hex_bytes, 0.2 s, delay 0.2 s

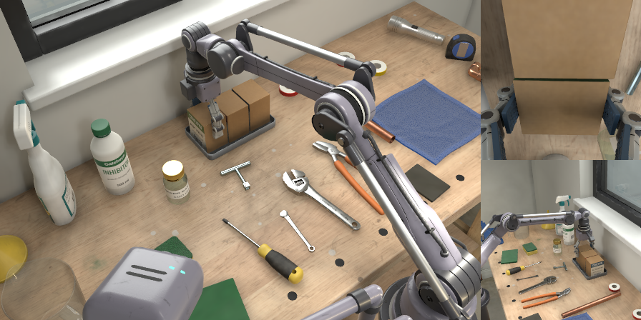R -113 826 867, 0 100 0, 57 -1 -82, 74. Camera 1768, -3 74 67, 100 4 0

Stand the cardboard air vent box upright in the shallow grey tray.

8018008118008008001CD
